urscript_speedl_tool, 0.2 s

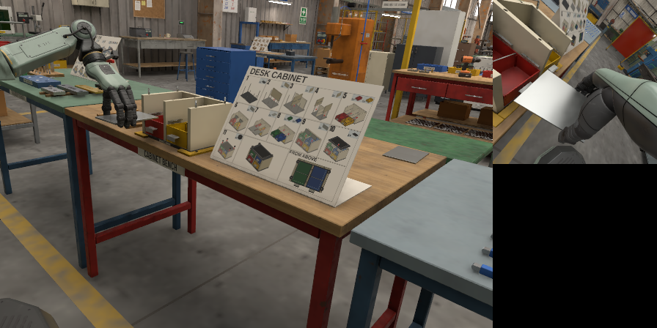R -371 281 1114, 1 100 0, 79 -1 -61, 101, tips 19 -3 148, 27 117 150, 5 117 150, -16 117 145. Base. Camera 1233, 2 34 94, 100 -6 0

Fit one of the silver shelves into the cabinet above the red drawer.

speedl(in_tool([0.019, 0.002, 0.003, 0.02, 0.03, 0.00]), a=5)
rq_move(65)
set_thumb([0.000, 0.000, 0.000])
set_index([0.000, 0.000, 0.000])
set_middle([0.000, 0.000, 0.000])
set_ring([0.000, 0.000, 0.000])
set_base([0.000, 0.000, 0.00])
